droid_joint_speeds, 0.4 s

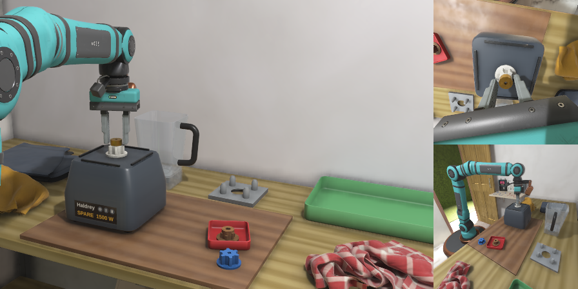R joints 9 6 90 0 84 -7, 712 -108 211, 0 0 -100, 4 100 0, 35. Camera -452 -322 539, 96 -3 -28, -2 -100 3

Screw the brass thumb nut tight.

[0.00, -0.01, 0.01, 0.02, -0.02, -2.04, 0.68]
